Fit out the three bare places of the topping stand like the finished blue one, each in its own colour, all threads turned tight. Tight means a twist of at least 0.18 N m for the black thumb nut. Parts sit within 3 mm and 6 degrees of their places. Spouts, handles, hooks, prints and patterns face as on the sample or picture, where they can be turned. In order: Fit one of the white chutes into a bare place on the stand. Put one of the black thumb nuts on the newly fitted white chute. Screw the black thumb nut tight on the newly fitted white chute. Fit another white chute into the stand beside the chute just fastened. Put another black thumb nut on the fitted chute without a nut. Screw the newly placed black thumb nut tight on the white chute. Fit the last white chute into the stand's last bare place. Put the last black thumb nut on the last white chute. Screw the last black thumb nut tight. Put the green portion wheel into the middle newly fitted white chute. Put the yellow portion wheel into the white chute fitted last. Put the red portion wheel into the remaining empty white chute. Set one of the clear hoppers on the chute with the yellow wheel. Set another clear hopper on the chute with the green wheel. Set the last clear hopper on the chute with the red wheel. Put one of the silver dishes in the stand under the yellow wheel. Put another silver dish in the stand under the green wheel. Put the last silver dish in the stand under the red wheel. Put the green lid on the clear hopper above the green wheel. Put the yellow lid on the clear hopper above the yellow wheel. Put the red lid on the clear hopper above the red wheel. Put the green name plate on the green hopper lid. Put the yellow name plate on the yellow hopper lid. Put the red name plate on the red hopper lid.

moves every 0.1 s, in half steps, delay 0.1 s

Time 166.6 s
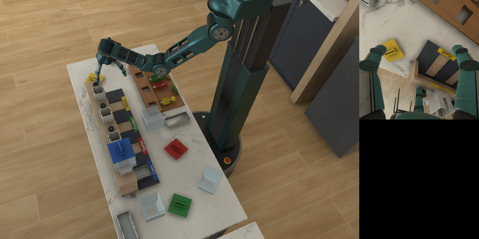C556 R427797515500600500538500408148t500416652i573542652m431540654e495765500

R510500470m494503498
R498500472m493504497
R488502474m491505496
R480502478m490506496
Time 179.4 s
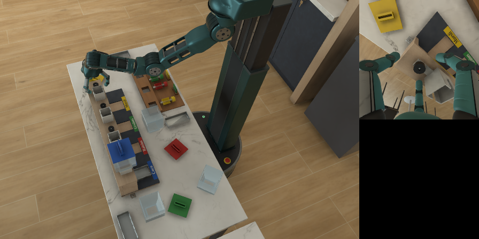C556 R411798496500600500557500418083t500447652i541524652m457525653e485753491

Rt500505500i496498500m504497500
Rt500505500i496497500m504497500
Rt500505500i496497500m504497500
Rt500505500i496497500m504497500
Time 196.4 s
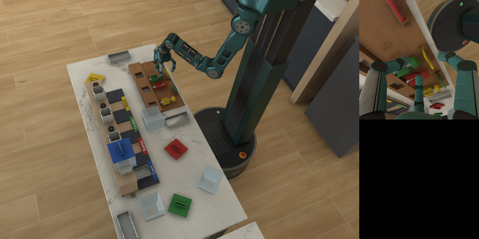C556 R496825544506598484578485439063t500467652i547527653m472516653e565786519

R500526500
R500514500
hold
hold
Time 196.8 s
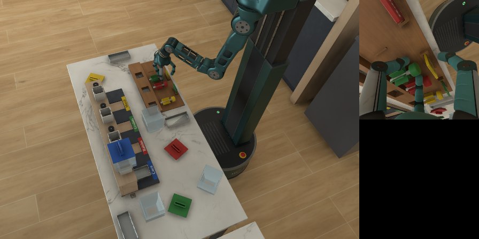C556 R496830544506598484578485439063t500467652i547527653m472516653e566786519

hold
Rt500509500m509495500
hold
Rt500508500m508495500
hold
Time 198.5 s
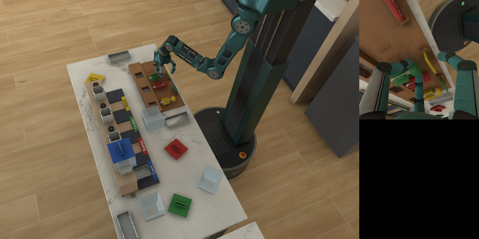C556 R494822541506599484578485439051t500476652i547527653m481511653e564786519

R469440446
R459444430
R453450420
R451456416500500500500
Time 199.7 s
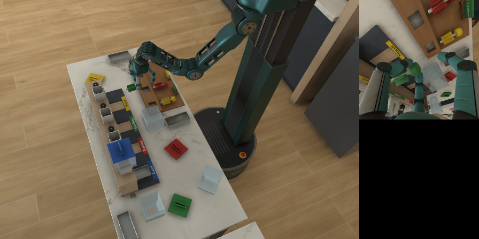C556 R466794492506599485578485439051t500476652i547527653m481511653e530770502

R451456416
R451458416
R451458416
R453458416500502502500
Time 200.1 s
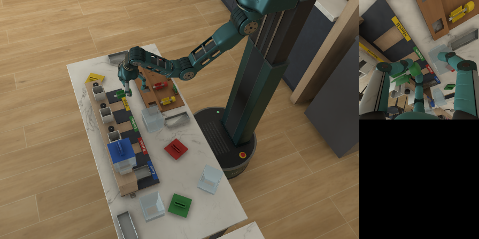C556 R455785474506599485578486439051t500476652i547527653m481511653e520758491

R455460420
R457466424
R463476436
R470488450
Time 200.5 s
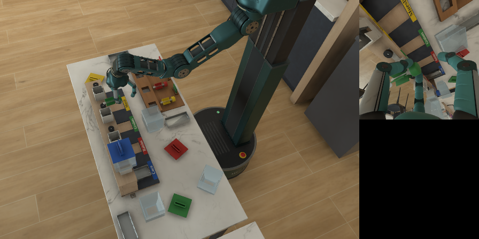C556 R446778458505599485578486439051t500476652i547527653m481511653e513743481

R480508468
R488522482
R496526492
R498520498
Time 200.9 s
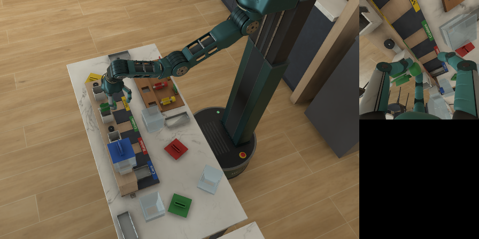C556 R443781453505599485578487439051t500476652i547527653m481511653e512738479

R500512500
hold
hold
hold
R502502502
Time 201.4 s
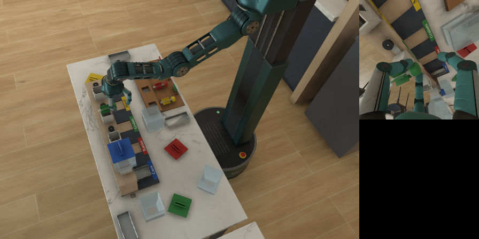C556 R443782453505599485578487439051t500476652i547527653m481511653e512739479

R502504502500502502500
R502506502
R500510500500502502500
R500516502
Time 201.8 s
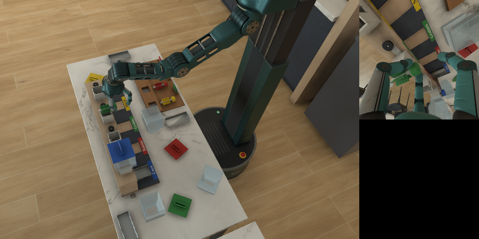C556 R444784453504599485577487438051t500476652i547527653m481511653e513741479

R502520502
R500522500
R500522500
R500524500
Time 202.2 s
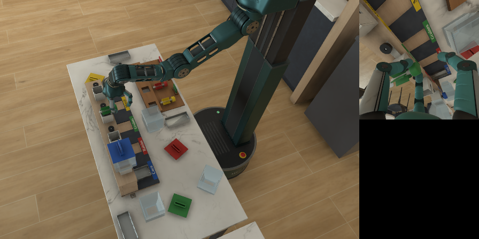C556 R444788453504599485577488438051t500476652i547527653m481511653e513742480

R500524500
R500522500
R500520500
R500520502
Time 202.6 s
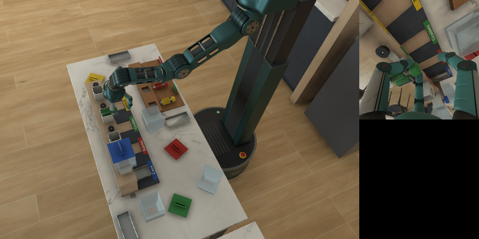C556 R444793453504599485577488438051t500476652i547527653m481511653e514743480

R500516500
R502510500
Rt500502501m501499500
R498500504500496500500m502499499
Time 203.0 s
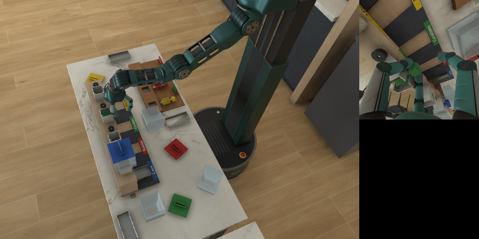C556 R444796453503599485577488438051t500475652i547527653m480511653e514744480

R498500506500492500500t500504502m503498499
R498500504500494500500t500506500m505497498
Rt500506499m507496497
Rt500506496m510494496
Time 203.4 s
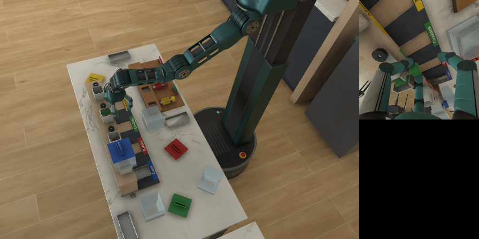C556 R444796454504599485580488441051t500476655i547527653m479512653e514745481

hold
Rt500487500m492505500
Rt500485500
Rt500484500m492505499
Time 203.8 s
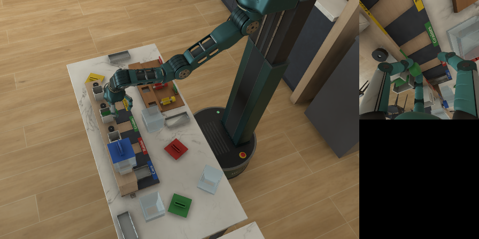C556 R444796454504599485580488441056t500471653i547527653m477513653e514745481

Rm493504500
Rt500501500m498501500
Rt500505500
Rt500506500m502499500
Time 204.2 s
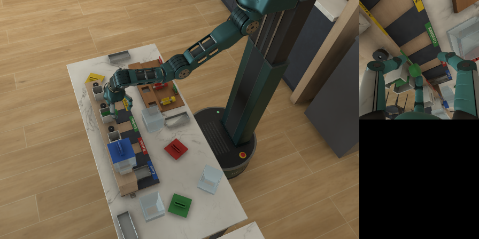C556 R443796454504599485579488440069t500461653i547527653m470518653e514745481

hold
Rt500502500
hold
hold
R500484500500498500500t500501499i496498499
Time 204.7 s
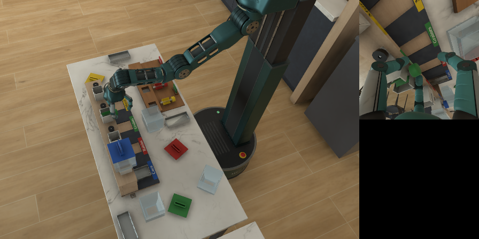C556 R443796454504599485579488440064t500466653i547527653m471517653e514745481

R500466500i491495499
R502456502i490494500
R506460504i490494500
R522472514502500500500i490494500
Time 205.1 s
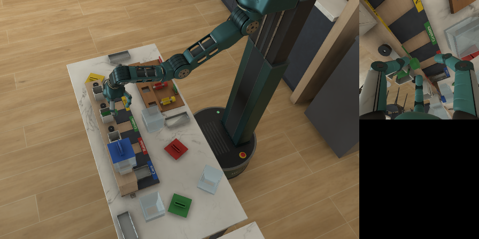C556 R444788454504599485580488441056t500467652i537522652m471517653e514744480

R542488528i499500500m502499499
R562508543504500500500t500507498i494496498m510494496
R573522553506500500500t500501500i498499500m501500500
R581532557506500500500t500499501i496498501
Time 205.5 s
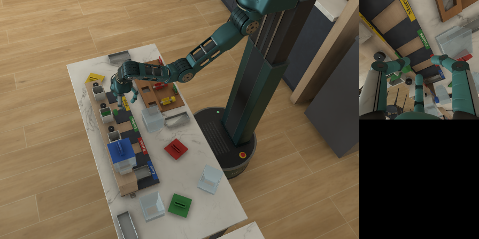C556 R456788463503599487580490441044t500471651i531518651m477513651e522757485

R583536557506500500500i497498501
R583536557506500500500
R581536557506502500500
R581536557506500500500
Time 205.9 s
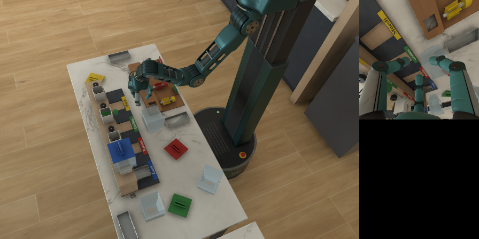C556 R473796475502600491580493440048t500468653i528516653m473516653e537773492

R583536557506500500500
R581534557
R581534557504500500500
R581534557506500500500
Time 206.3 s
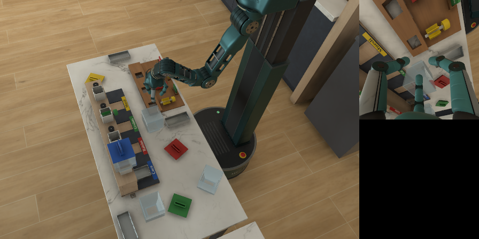C556 R493804489500600495580497440048t500468653i528516653m473516653e554783501

R581534557506500500500
R577534555506500500500
R574534551506500500500
R560534541
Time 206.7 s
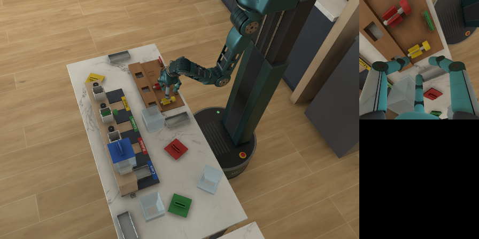C556 R509811500500600499580499440048t500468653i528516653m473516653e574788510

R544532530504500500500
R524532516
R508530506
R500518500
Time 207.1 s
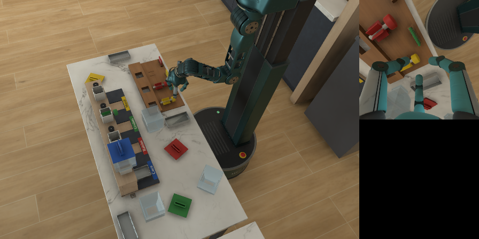C556 R514817503500600500580500440048t500468653i528516653m473516653e584788513

R500506500
hold
hold
R500520498
R498540498500502500500
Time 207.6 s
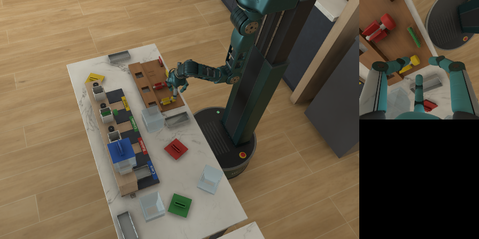C556 R514821503500600500580500440048t500468653i528516653m473516653e584788514

R500548498
R500546500
R500536500
R500526500
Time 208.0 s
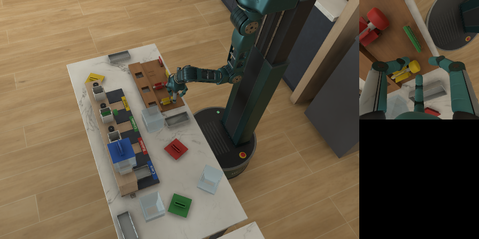C556 R514829503500600500579500439048t500468653i528516653m473516653e587788515

R500514500
hold
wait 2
Rt500506500i495497500m505497500
Rt500512500i490494500m510494500
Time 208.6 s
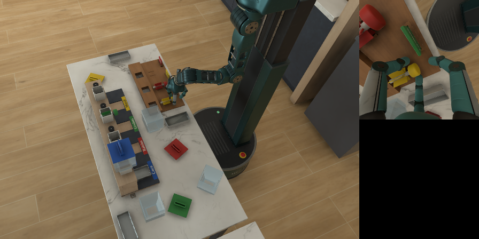C556 R514830503500600500579500439046t500469653i527516653m473515653e588788515

Rt500513500i489494500m511494500
Rt500503499i497498499m502499499
Rt500509495i489493494m514492493
Rt500519489i479488486m526485483
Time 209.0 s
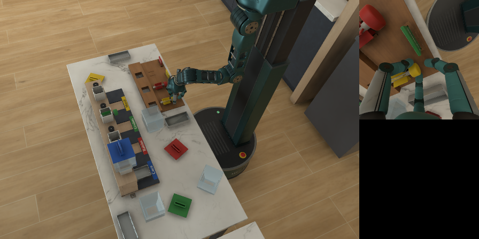C556 R514830503500600500579500439029t500476652i518510651m479512653e588788515

Rt500526486i472484481m532482478
Ri481489486
Rt500526487i490494494m532482479
R500500500t500523489i494496497m529483482
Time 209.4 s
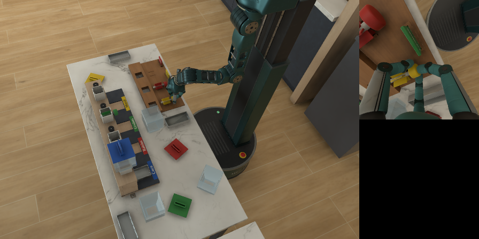C556 R514830503500600500579500439015t500478651i502501642m481511651e588788515

Rt500518492i499500501m523486487
Ri499499500
Ri498499499m523486487
R500492500m523486487
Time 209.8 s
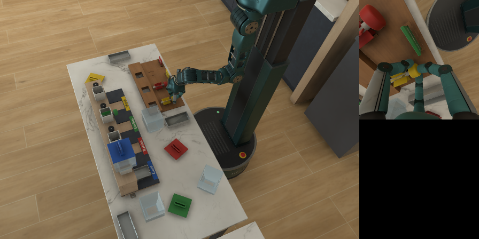C556 R514830503500600500579500439016t500478652i503502644m480511652e588788515

R500476500
R492460498
R478452496
R456450494
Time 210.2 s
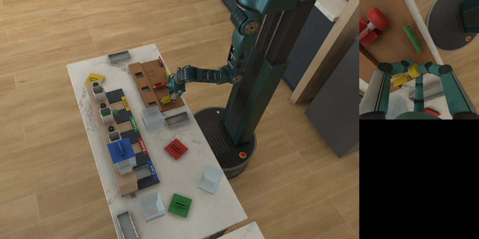C556 R512823503500600500579500439016t500478652i503502644m480511652e584788514

R430452487i497498498m523485487
R414456485500498500500m523485487
R412462485m523485487
R426470487m522485487
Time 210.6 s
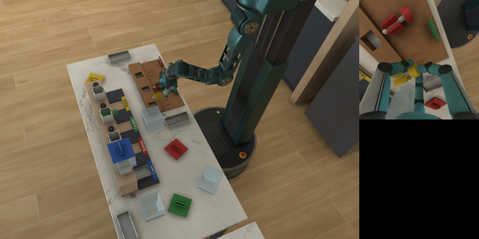C556 R498815500500600500580500440016t500478652i503502643m480511652e565786507

R448478489m522485487
R470488494m522485487
R488494498m522485487
Rm522484487
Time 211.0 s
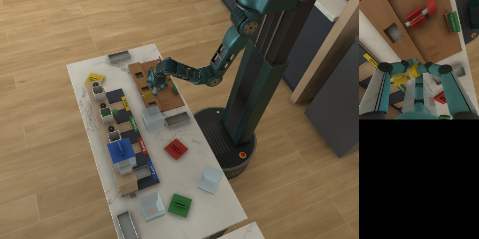C556 R488811498500600500580500440016t500478652i503502643m480511652e557784505

Rm522484487
Rm522484487
Rm522484487 B504500500
Rm522484487 B515500500
